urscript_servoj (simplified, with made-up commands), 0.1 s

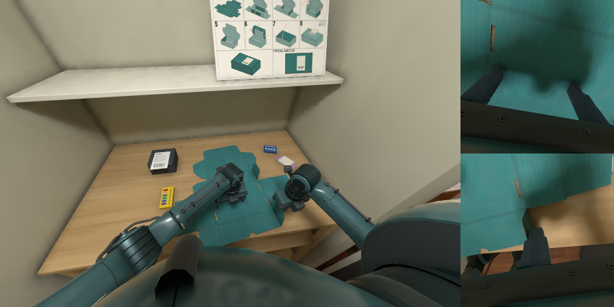R joints -4 36 -11 124 34 -103 25, 334 -280 67, 10 0 -99, 4 -100 1, 0. L joints 40 -11 -63 63 26 -90 62, 431 -97 15, 9 1 -100, 4 -100 0, 99. Torso joints 474. Base. Head -14 43. Camera 107 -18 608, 71 -17 -68, -24 -97 0
right: servoj([-0.0625, 0.6279, -0.1852, 2.1593, 0.5879, -1.7969, 0.4407])
right: rq_move(255)
left: servoj([0.7057, -0.1840, -1.0920, 1.1063, 0.4556, -1.5728, 1.0839])
left: rq_move(24)
set_torso([0.474])
set_base([0.000, 0.000, 0.0000])
set_head([-0.2393, 0.7513])

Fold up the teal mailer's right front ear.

right: servoj([-0.0830, 0.5803, -0.2547, 2.1795, 0.4925, -1.7329, 0.4802])
left: servoj([0.6991, -0.1929, -1.1023, 1.0618, 0.4476, -1.5372, 1.0795])
left: rq_move(23)
set_torso([0.473])
set_base([0.000, 0.000, -0.0003])
